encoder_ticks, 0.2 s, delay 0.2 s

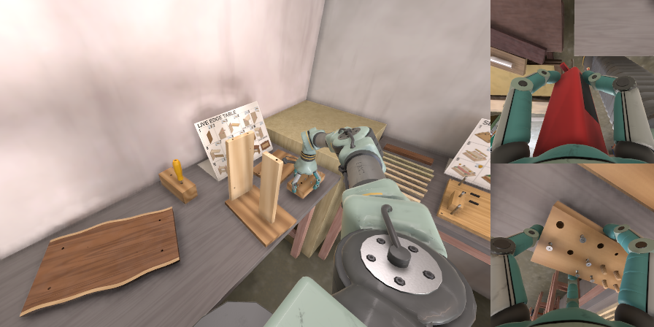R joints 76 69 -116 42 -82 72 -142, 388 -709 912, 0 0 -100, -1 -100 0, 97, tips 0 -53 147, 49 30 147, -50 31 147. L joints 141 70 -117 105 -120 135 -77, 386 429 1280, 0 0 -100, 50 -87 0, 39, tips 0 25 145, 22 -15 146, -28 -12 145. Torso joints 497. Base. Head -44 38. Camera 88 -62 1545, 57 -55 -61, -69 -72 0
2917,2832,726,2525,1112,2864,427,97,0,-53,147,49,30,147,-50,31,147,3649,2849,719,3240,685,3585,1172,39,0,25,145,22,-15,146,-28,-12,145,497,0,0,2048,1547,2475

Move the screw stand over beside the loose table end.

2892,2819,732,2512,1124,2851,424,82,0,-39,145,5,17,137,-6,18,137,3650,2849,719,3239,685,3586,1170,25,-1,-8,125,-17,7,116,17,13,111,497,0,0,2048,1548,2476
